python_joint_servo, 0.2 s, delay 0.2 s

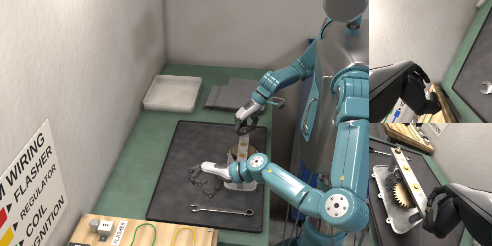R joints 18 38 -52 131 14 -74 37, 342 -106 105, 0 1 -100, 89 46 0, 4, tips 16 33 106, 26 59 108, 7 45 62. L joints 6 58 -36 124 -19 -46 56, 463 290 154, 53 18 -83, -83 31 -46, 17, tips 17 -25 106, 17 -69 107, 6 -44 74. Torso joints 392. Base. Camera 291 1300 1089, 17 -82 -56, -98 -18 -3
right.servo_j([0.309, 0.667, -0.904, 2.281, 0.236, -1.298, 0.645])
right.gripper.move(0.004)
right.move_thumb(0.016, 0.033, 0.106)
right.move_index(0.026, 0.059, 0.108)
right.move_middle(0.007, 0.045, 0.062)
left.servo_j([0.103, 1.018, -0.627, 2.159, -0.325, -0.805, 0.972])
left.gripper.move(0.017)
left.move_thumb(0.017, -0.025, 0.106)
left.move_index(0.017, -0.069, 0.107)
left.move_middle(0.006, -0.044, 0.074)
torso.move(0.392)
base.move(0.000, 0.000, 0.000)

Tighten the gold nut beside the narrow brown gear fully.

right.servo_j([0.305, 0.659, -0.904, 2.280, 0.219, -1.310, 0.659])
right.gripper.move(0.000)
right.move_thumb(0.023, 0.048, 0.098)
right.move_index(0.021, 0.045, 0.099)
left.servo_j([0.106, 1.015, -0.630, 2.162, -0.324, -0.811, 0.968])
left.gripper.move(0.016)
